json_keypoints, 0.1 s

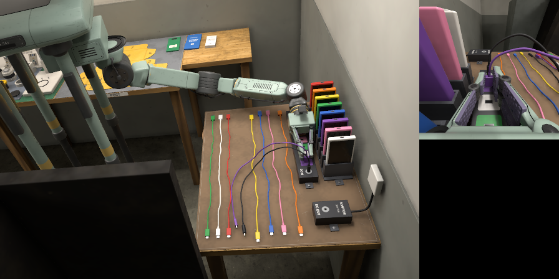R 774 -453 824, -25 -93 -26, -97 26 0, 15. Base. Camera 403 -1226 1665, 7 75 -66, 97 -22 -15
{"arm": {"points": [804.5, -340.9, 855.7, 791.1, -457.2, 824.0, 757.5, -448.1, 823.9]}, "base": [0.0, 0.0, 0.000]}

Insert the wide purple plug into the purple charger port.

{"arm": {"points": [805.1, -342.1, 847.1, 784.9, -455.6, 812.2, 765.6, -450.4, 812.2]}, "base": [0.0, -0.2, 0.000]}
